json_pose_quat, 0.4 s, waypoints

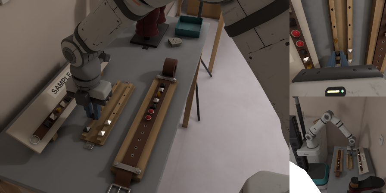R 585 -199 44, 1 0 -100, -100 10 -1, 15. Camera 329 241 586, 17 -70 -70, -97 -24 1
{"arm": {"position": [0.585, -0.199, 0.044], "rotation": [0.004, -0.673, 0.740, -0.004], "gripper": 0.015}}

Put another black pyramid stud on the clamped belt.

{"arm": {"position": [0.534, -0.201, 0.074], "rotation": [0.001, -0.672, 0.740, -0.004], "gripper": 0.000}}
